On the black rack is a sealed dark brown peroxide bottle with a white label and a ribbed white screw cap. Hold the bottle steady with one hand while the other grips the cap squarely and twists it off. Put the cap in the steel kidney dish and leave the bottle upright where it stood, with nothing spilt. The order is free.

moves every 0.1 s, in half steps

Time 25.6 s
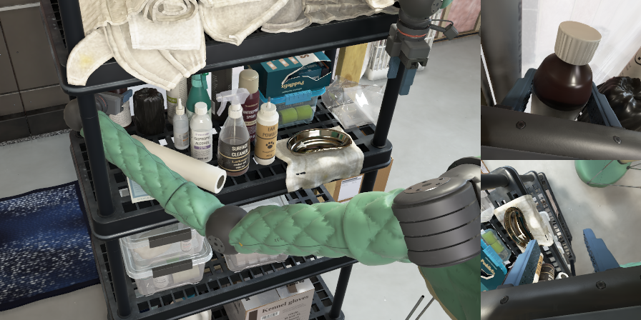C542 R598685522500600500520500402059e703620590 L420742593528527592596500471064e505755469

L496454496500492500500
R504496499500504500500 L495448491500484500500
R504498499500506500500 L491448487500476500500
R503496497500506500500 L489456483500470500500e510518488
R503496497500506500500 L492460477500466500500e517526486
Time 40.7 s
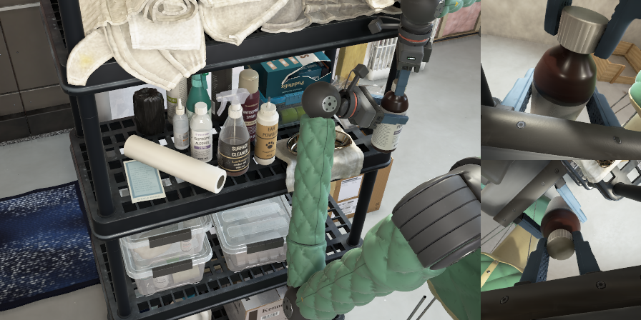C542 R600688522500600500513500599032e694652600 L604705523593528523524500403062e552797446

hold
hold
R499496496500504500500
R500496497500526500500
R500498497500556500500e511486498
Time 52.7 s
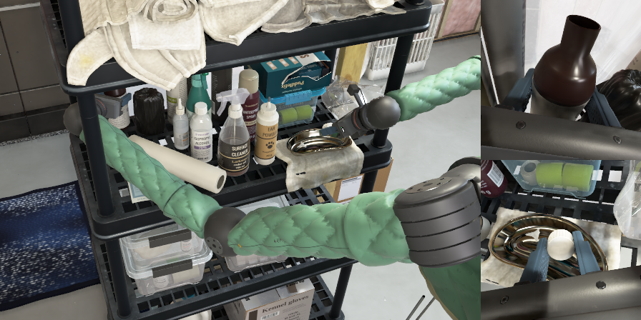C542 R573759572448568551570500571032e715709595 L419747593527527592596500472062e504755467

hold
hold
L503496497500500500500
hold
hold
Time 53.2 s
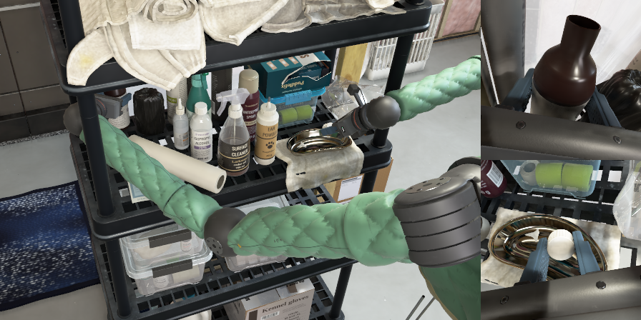C542 R573759572448568551570500571032e715709595 L419747593527527592596500471062e504755467

hold
L504494496
hold
hold
hold
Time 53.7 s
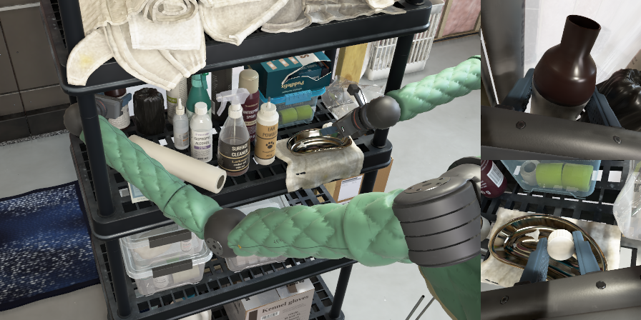C542 R573759572448568551570500571032e715709595 L419747593527527592596500472062e504756467

hold
hold
hold
hold
R501506499 L503494497500500500511
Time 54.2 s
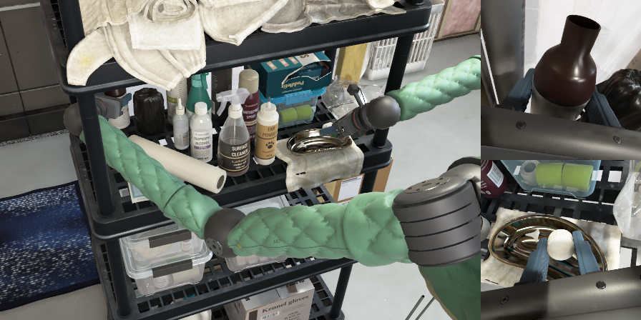C542 R573759572448568551570500571032e715709595 L419747593527527592596500471062e504756467

R500514500 L504496499
R500524500
R500534500
R501532501 L503496497
R503524500
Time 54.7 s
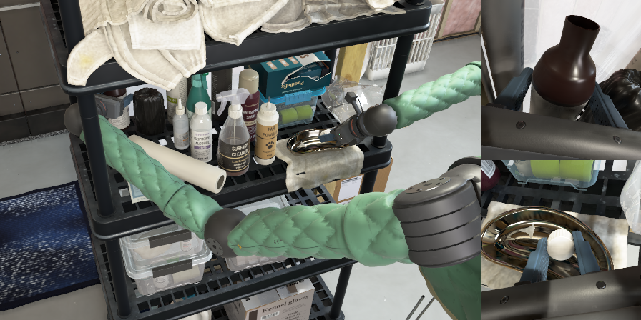C542 R572766572448568551570500571032e715712594 L419747593527527592596500471073e504756467

R501518499
R503512497
hold
hold
hold
hold
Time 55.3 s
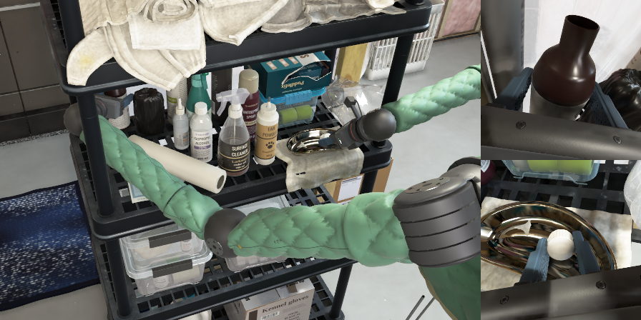C542 R572769572448568551570500571032e715714594 L419747593527527592596500471073e504756467

L506496500
L506494500
hold
hold
hold
R501500499499500499511 L500490500
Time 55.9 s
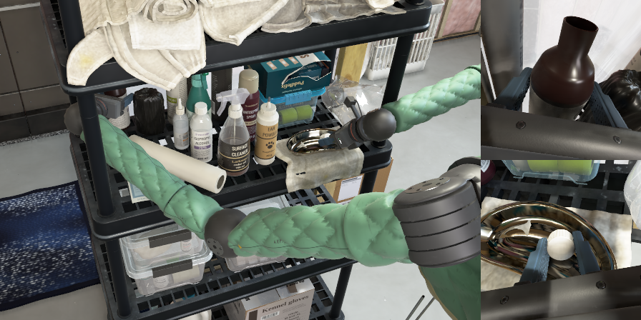C542 R572769572448568551570500571032e715714594 L420746593527527592596500471073e504756467

L499484501
R501498499500500500500 L500472500
L502462496
R507492496 L499456490499498501500
R510484490 L499456484499494501509
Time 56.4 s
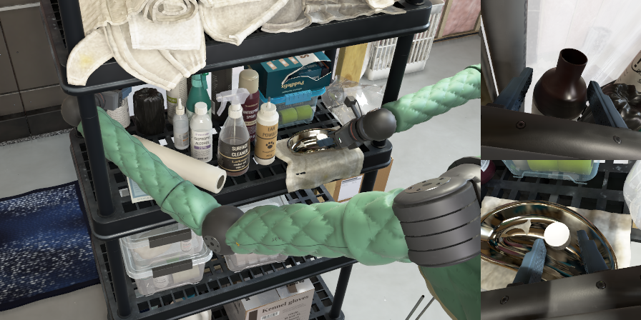C542 R573769572448569551570500571043e715714594 L418738592526528592596500473073e503754467

R518472484 L499466484500488500500
R523464478 L499478484501482499500
R529456473 L499484484500478500500
R531452468 L501486483500476500500
R532456470 L501488480500474500500
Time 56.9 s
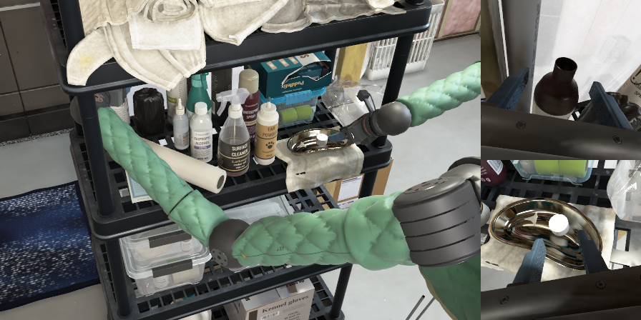C542 R580758565448569551570500571043e719710594 L418734588508528596600500492082e507761463

R529464473 L502490476501472501500
R520476481 L507488466501470501500
R512484486 L513490455500468500500
R506490492 L519490444500466500500
L526494440501468499500
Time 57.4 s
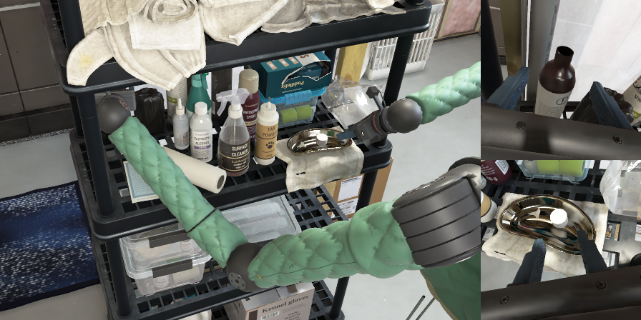C542 R583753561448569551570500571043e721708595 L421732577480528594598500521082e517774456

L529496446501474499500
L528496457500478500500
R501498499 L522496471500484500500
L513496482500492500500
L506498492500496500500
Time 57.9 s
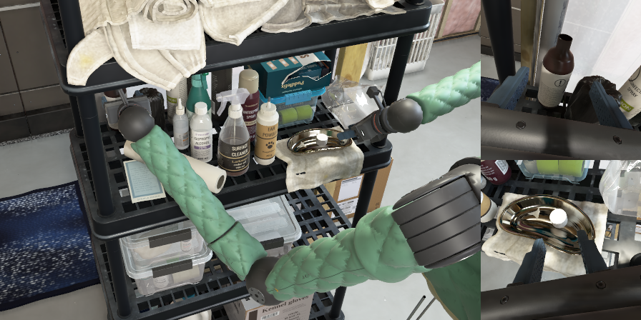C542 R584753561448569551570500571043e721708595 L426731568466528590593500536082e529783453

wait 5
L503496497
hold
hold
hold
hold
L500496497
hold
hold
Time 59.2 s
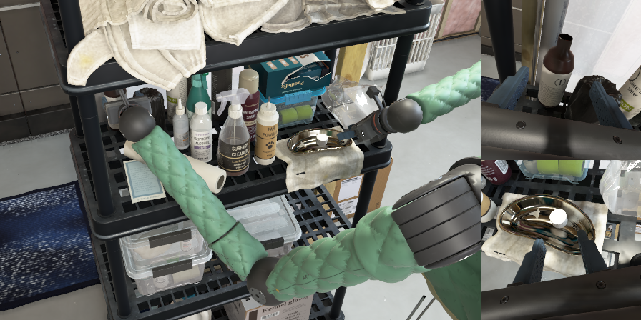C542 R584753561448569551570500571043e721708595 L426731568465528590593500536082e530784453

hold
hold
hold
hold
hold
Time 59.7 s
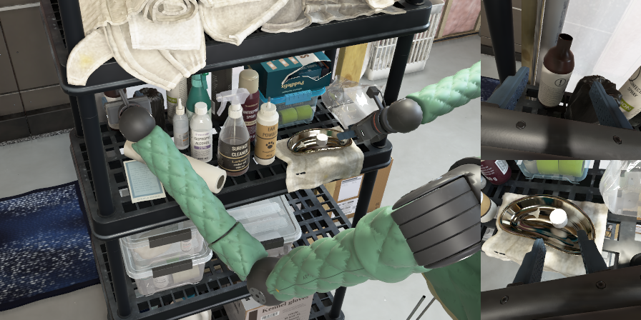C542 R584753561448569551570500571043e721708595 L426731568465528590593500536082e530784453

done
